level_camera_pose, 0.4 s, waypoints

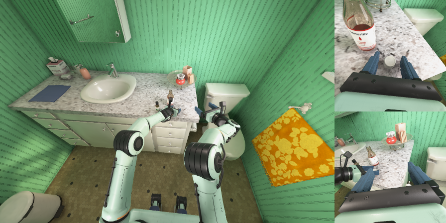R 233 520 498, -34 26 90, 94 -1 35, 94. L 68 651 602, 41 54 74, 88 0 -48, 58. Camera 673, 0 75 66, 100 0 0
R558630375466526590594499535094 L517663401541554574588500452058

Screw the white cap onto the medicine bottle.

R558630374 L517663401541554574588500452022
